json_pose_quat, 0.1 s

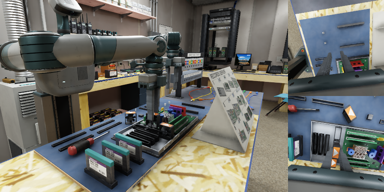R 627 30 89, 0 0 -100, -6 100 0, 22. L 517 356 139, 0 0 -100, 100 6 0, 33. Camera 993 -475 325, -61 75 -24, 78 63 0
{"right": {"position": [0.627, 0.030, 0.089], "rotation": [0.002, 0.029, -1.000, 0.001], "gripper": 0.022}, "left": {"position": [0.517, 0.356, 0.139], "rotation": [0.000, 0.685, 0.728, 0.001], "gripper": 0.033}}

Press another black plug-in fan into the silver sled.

{"right": {"position": [0.628, 0.030, 0.069], "gripper": 0.000}, "left": {"position": [0.518, 0.356, 0.139]}}
